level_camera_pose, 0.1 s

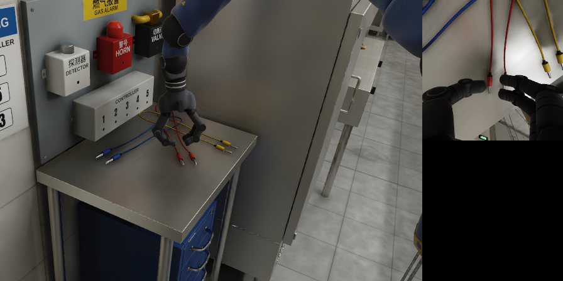R -11 652 1087, 16 98 -8, 94 -13 31, 23, tips 0 -23 159, 15 22 160, -15 22 160. Base. Camera 701, 7 50 86, 99 -13 0
R497663522516598492594487531023t500500500i500500500m500500500 B500500500

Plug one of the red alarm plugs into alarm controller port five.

R496667522516598492594487532023i500500501m500500501
